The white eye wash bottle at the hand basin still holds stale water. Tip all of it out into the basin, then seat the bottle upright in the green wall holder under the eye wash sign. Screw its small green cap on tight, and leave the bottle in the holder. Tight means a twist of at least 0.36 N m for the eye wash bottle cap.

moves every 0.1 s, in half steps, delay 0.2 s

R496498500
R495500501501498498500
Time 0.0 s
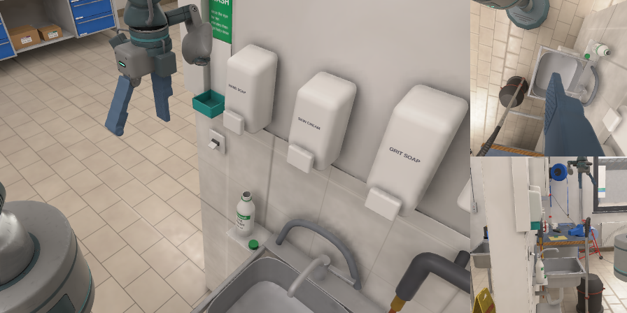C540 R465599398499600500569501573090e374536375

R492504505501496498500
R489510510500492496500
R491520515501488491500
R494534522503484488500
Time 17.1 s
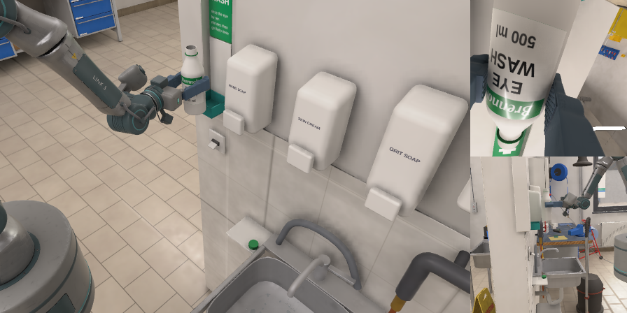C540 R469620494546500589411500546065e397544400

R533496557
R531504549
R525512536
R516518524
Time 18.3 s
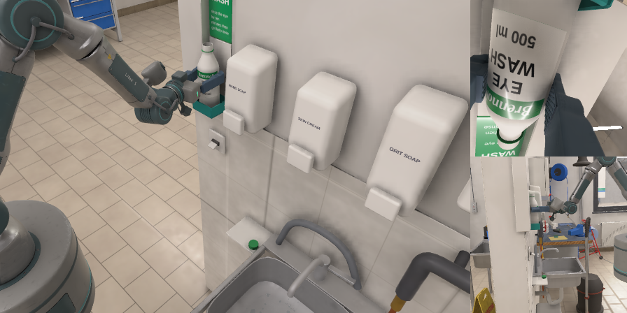C540 R478630511544500590410500544065e408554414

R498514499
R497506498
R497506498
hold
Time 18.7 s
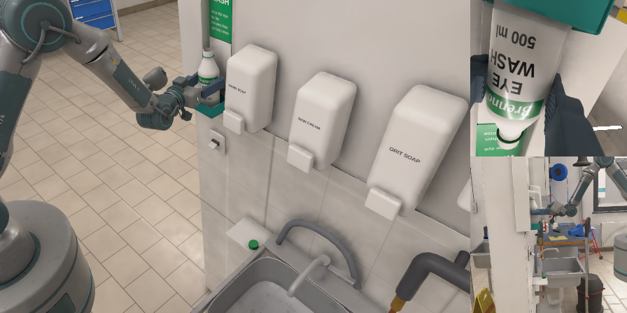C540 R479633511544499590410500544065e410555415

hold
R497506498500500500515
hold
hold
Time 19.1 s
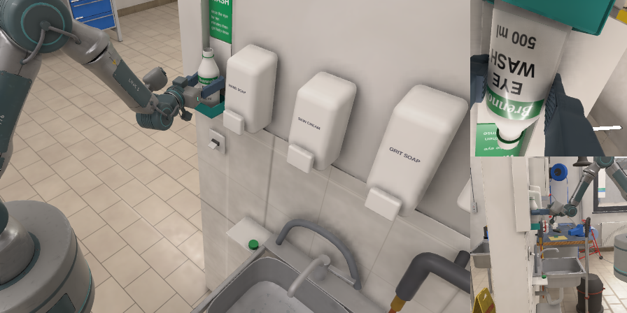C540 R479633511544499590410500544065e410555415

hold
hold
hold
R495494497
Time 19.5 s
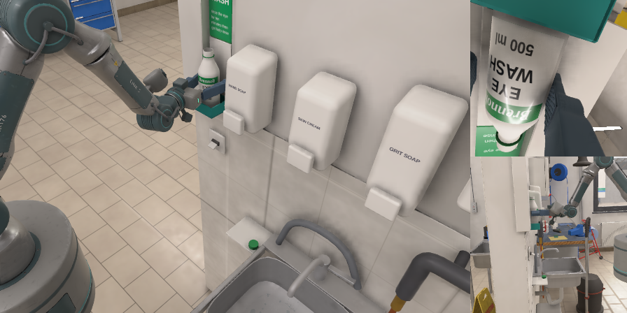C540 R479634511544500590410500544080e410556416

R493490496
R486490484
R477492469
R471502452499502502500
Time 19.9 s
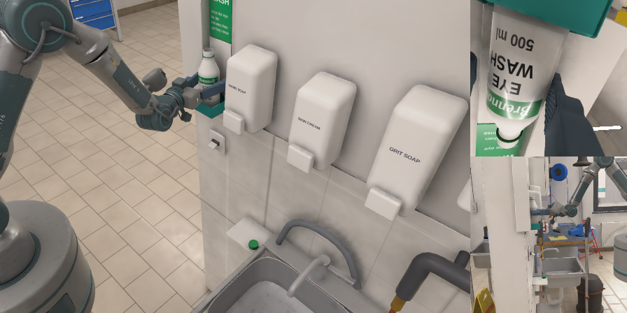C540 R478633509544500590410500544080e409555414

R469516439496506502500
R474538435495516504500
R483566440491526506500
R492592448489534510500
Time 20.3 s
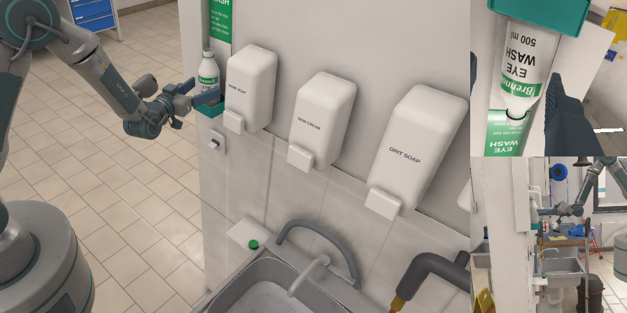C540 R472636497549502587413499549080e407552411

R500612453486542512500
R508622456484546514500
R515624455486548515500
R527620456490548513500
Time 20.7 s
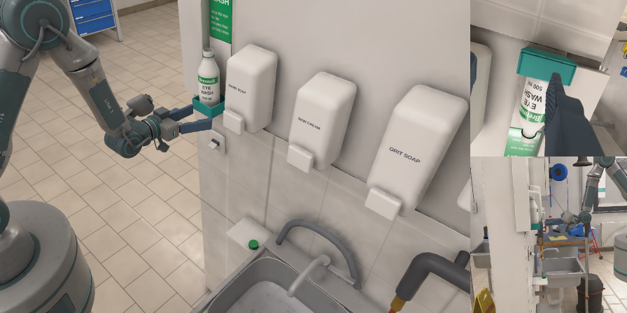C540 R472658487570515569430499571080e408558422

R539618456492548514500
R545618457494548513500
R549616457494548513500
R551616458496548514500
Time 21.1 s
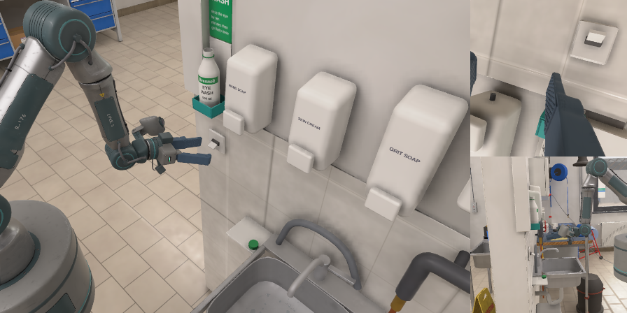C540 R480683478587526541458498591080e413574438

R552614457497548512500
R551614458497546512500
R551614458497546512500
R549608462497542512500
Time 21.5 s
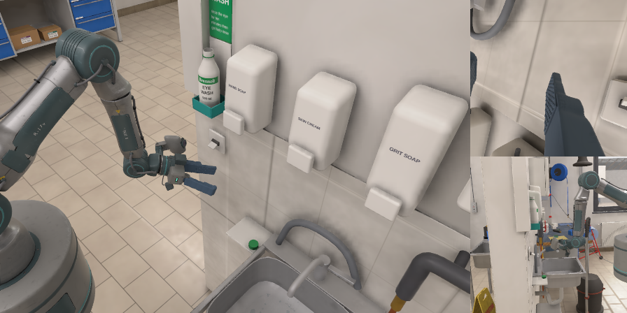C540 R491708470593534510490498599080e419593448

R547604465498538511500
R548598471499532509500
R548592475500526507500
R546586479501524505500
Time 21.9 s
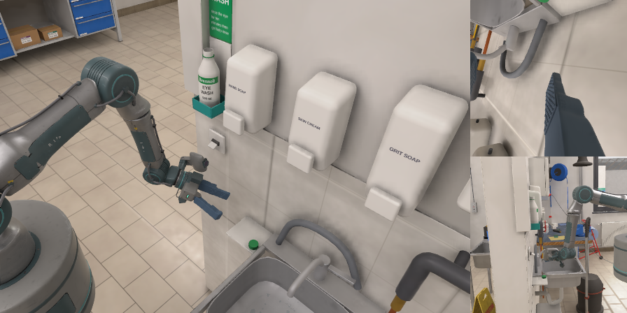C540 R502730463590541483518500598080e426613452

R545586480502522504500
R544580482502518504500
R538570483502516504500
R529552487502512504500
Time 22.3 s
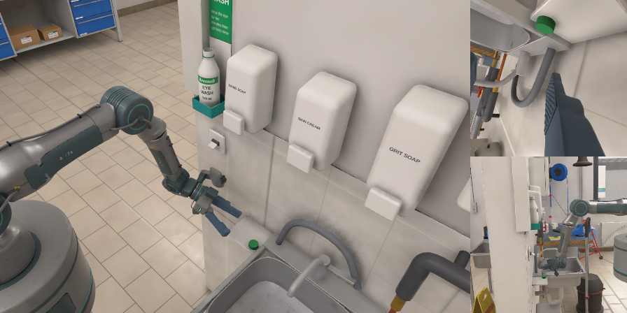C540 R512748458585544469534500594080e432632451

R517536492502508501500
R508518495502504501500
R501506498
hold
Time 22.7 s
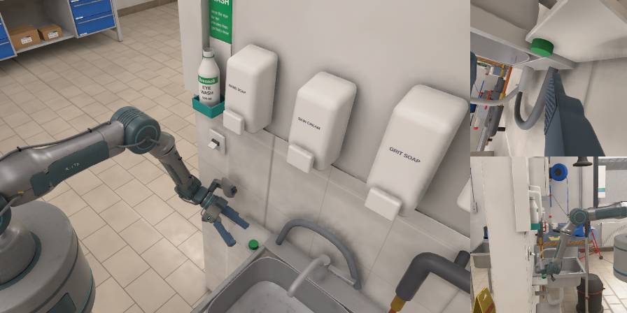C540 R517757457581545463541500591080e434643449

hold
R498496499
hold
hold
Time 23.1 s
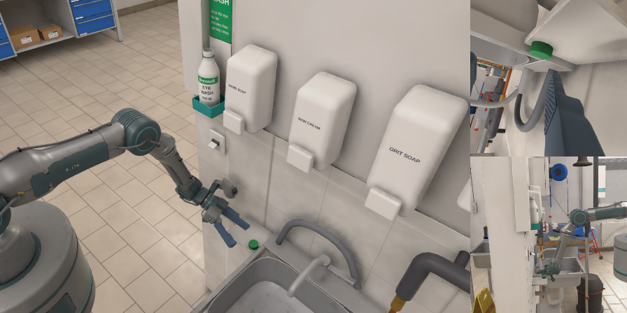C540 R517757457581546464541500591080e435643449

R501496498
hold
hold
hold
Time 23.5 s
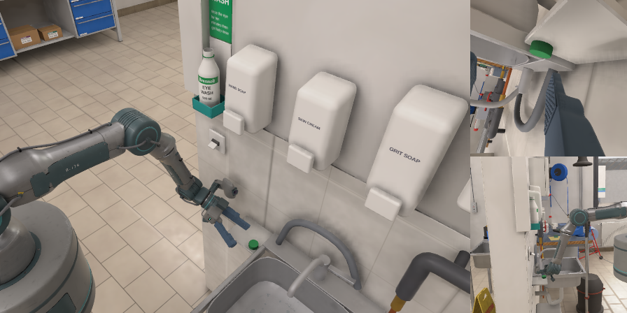C540 R517757456581546464541500591080e435643449

R501500498500500500461
R506506494
R515514490
R523518488
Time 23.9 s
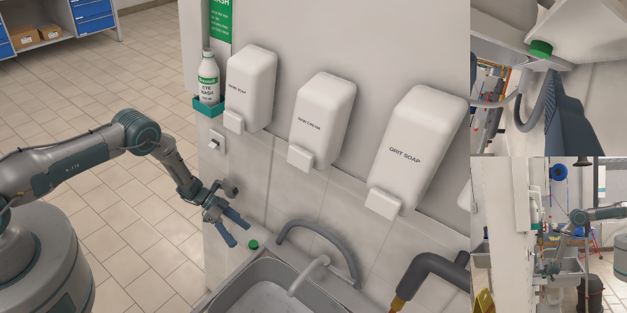C540 R518758456581546464541500591073e435644448

R527522486
R528524484
R527522486
R524518487
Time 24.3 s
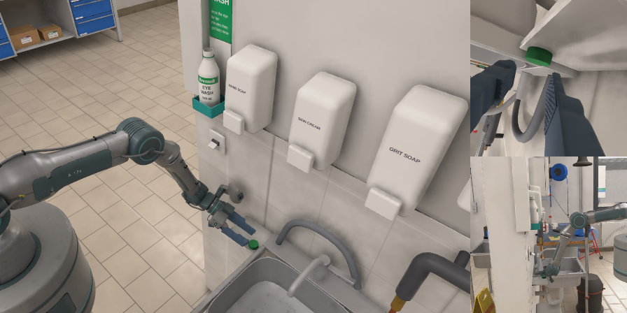C540 R524763454581546463541500591041e438650445

R519512488
R513508489
R507504492
R502502497
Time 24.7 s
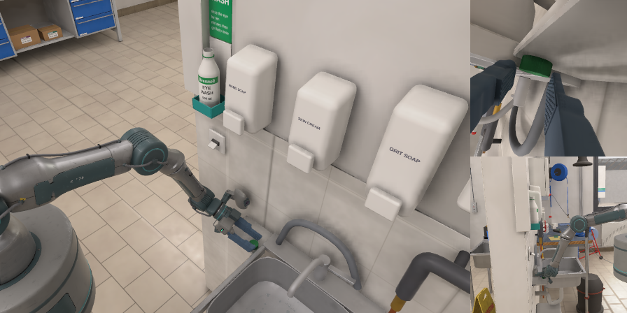C540 R529767451581546464541500591041e440656442

hold
hold
R498498499501500498460
hold
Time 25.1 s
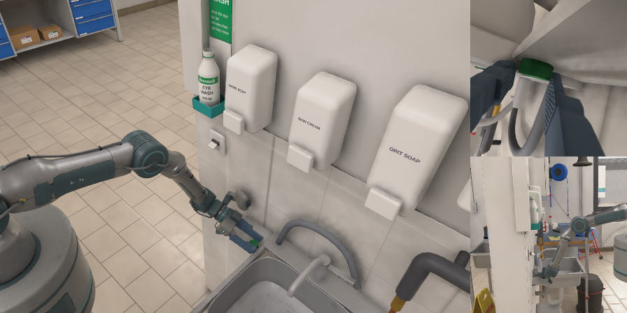C540 R529767451581546464541500591041e440656442

hold
R498498499500500500500
hold
hold
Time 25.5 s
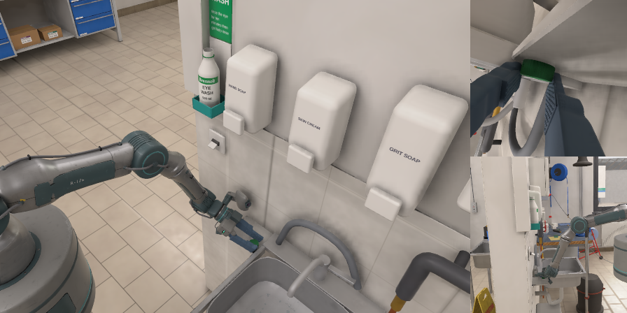C540 R529768451581545464541500591033e440657441

R496492500
R493484500
R486468503
R476452504500498500500
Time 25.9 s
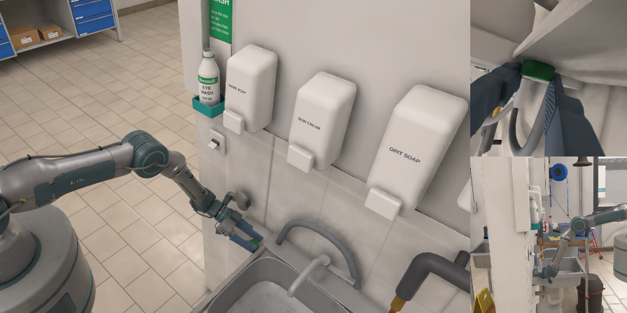C540 R529766451581545464541500591033e440655442

R463434510498496499500
R447418517499492497500
R432406527498490496500
R418400535498486496500
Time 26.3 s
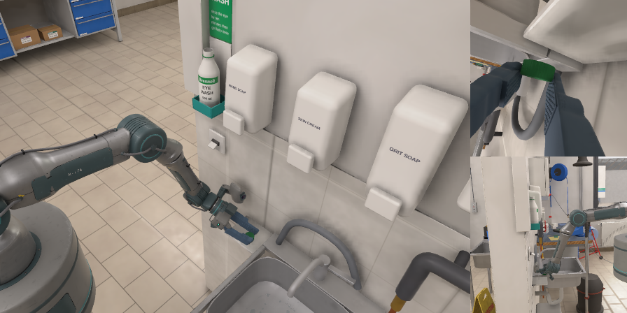C540 R522754453583545467537500593033e438639446

R413396539498484496500
R413394539499484495500
R420390536499484495500
R430384535499482495500
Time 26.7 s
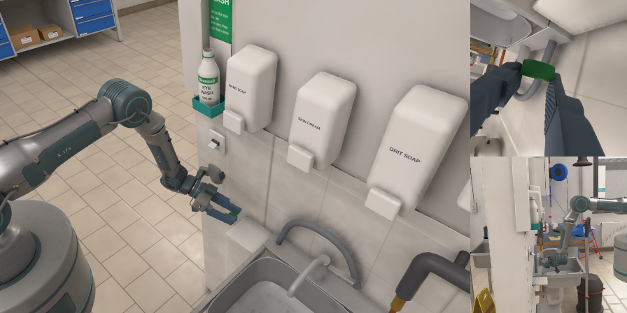C540 R505733461588542477526499597033e428616452

R443378533499482495500
R454372530500482493500
R459368529500482493500
R459366529500480493500
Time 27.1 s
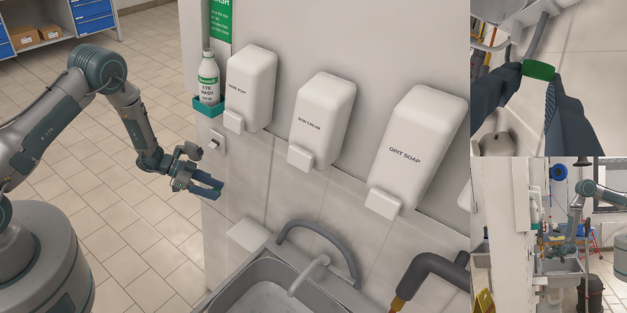C540 R492708468592539489512499599033e416593451

R459366529500480493500
R459366529500482493500
R462368528500482493500
R462368528500482493500
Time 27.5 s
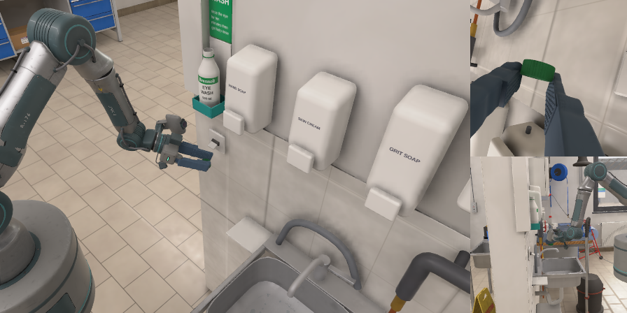C540 R483681474594534502498499600033e404571441

R463368527500480493500
R465368528500480496500
R471368529500480496500
R479368531500478496500
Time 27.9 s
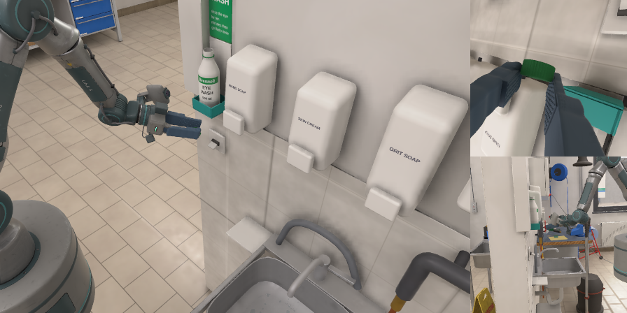C540 R476653481594531516483500599033e392553425

R488370535501476494500
R495370535503474495500
R498370534502474497500
R498372534502474497500
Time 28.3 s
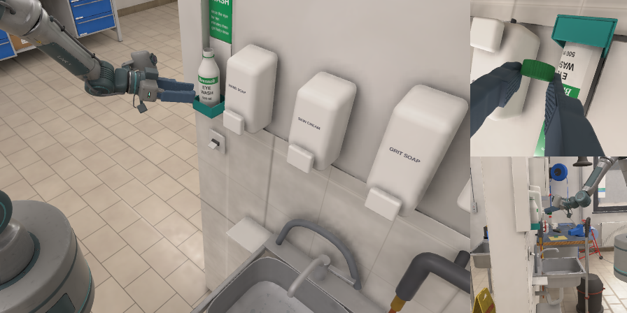C540 R473626488591527532467500594033e383543407

R503384534502476497500
R509406536502480497500
R518436539502486497500
R528468543502492497500
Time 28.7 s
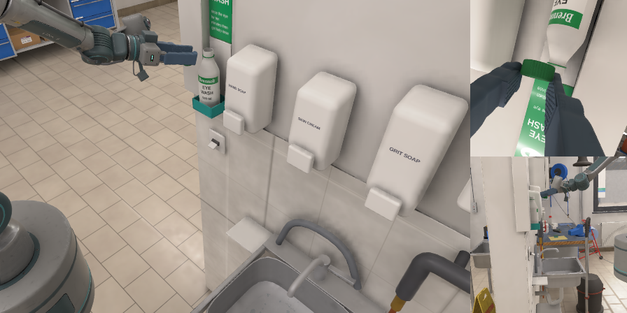C540 R474603496585525547452500588033e378538395

R532492543501496498500
R531502538
R524504526
R516502517
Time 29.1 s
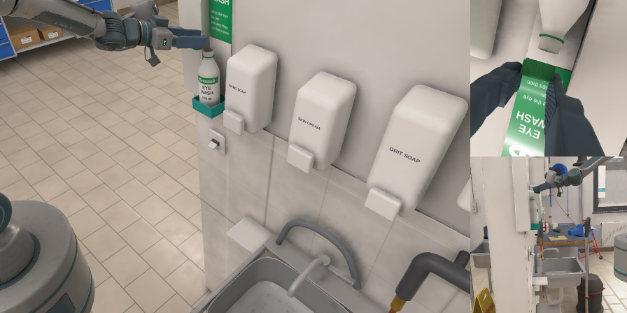C540 R481600505583525550448500586033e382540400

R506500509
hold
hold
hold
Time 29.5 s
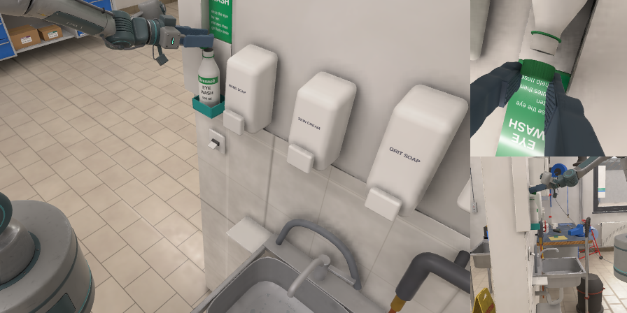C540 R483600508583524550448500586033e385542403

hold
hold
R498498496
hold
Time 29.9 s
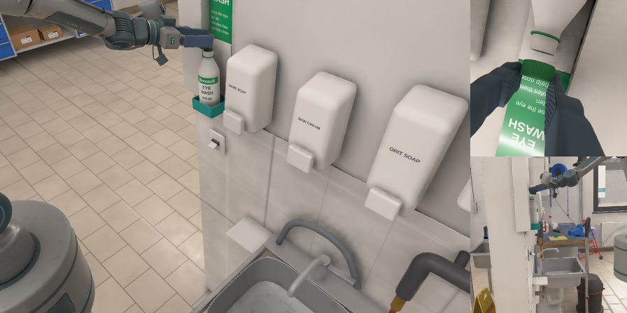C540 R483600508583524550448500586033e385542403

hold
hold
R501500498
R503504499
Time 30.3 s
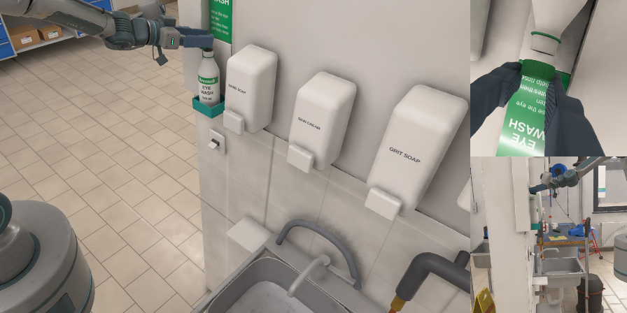C540 R483600508583524550448500586033e384542403

R504510500
R506512501
R508510502
R506506501
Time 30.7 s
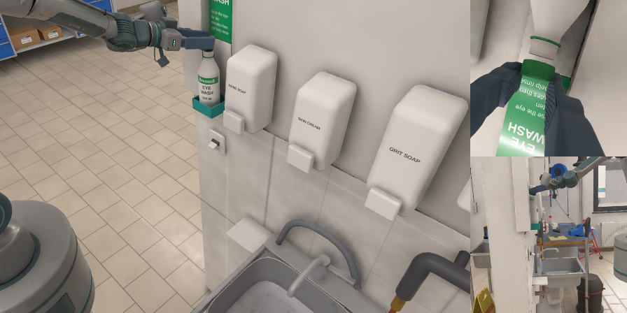C540 R484603508583524550448500586033e386542405

R504502500
R504498500499500502500
R504500500496500507500
R503504499492500514500
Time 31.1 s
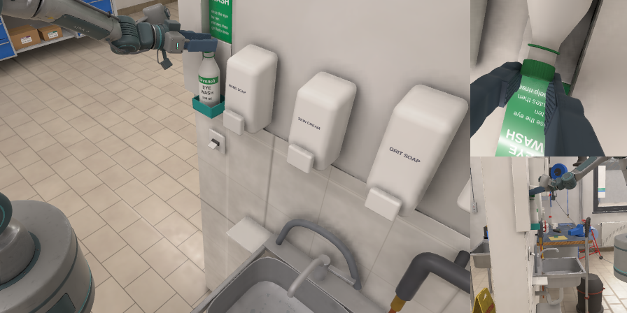C540 R486604509583525550448500586033e387543406

R501508498489500519500
R498508499486500522500
R497508498489500519500
R496506500492498514500
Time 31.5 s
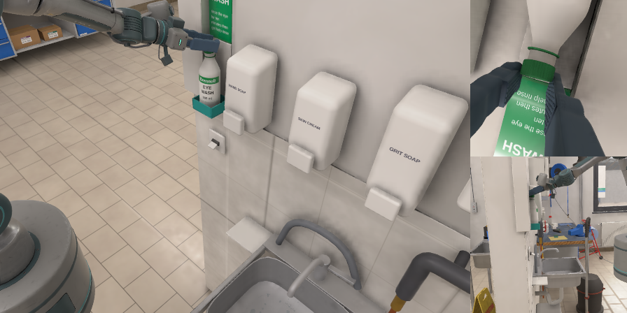C540 R487606509579538548449500586033e387543406

hold
R498500496498500503500
hold
hold
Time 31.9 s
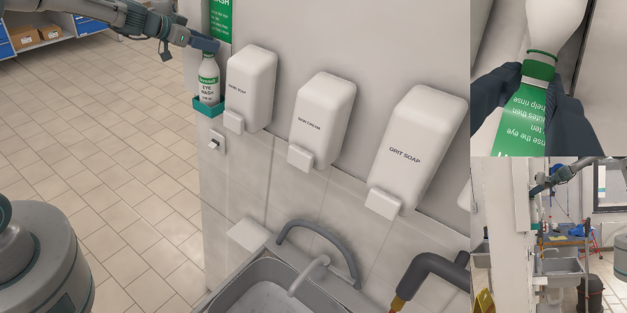C540 R486607509576545547448500585033e388543406

R498502496
R496508495
R496510495
R498514496
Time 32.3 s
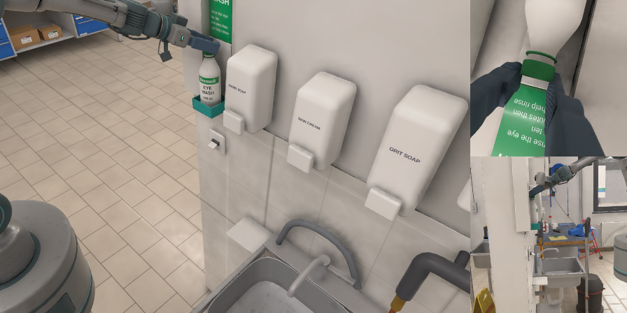C540 R486607509576545546448500585033e388543406

hold
R499514497
R500514496499508502500
R502514497499516502500
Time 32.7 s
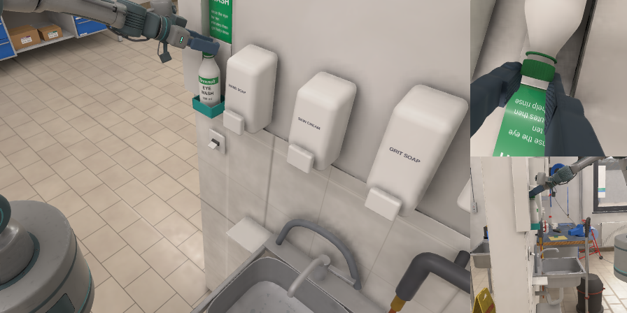C540 R486607509576545547448500585033e388543406

R502514497497524501500
R503514495500530500500
R504514493500534500500
R503516495499534502500
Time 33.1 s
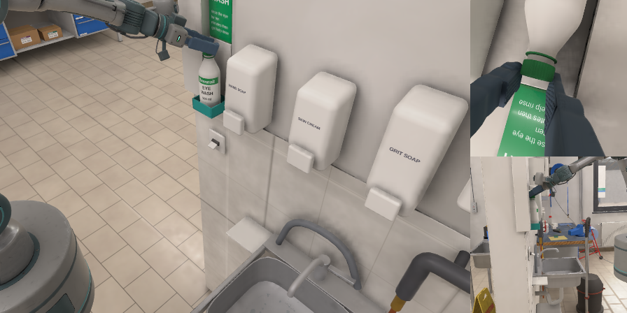C540 R487607508583545534462500592033e388545410

R503516495499528502500
R500516496499522502500
hold
R499514497
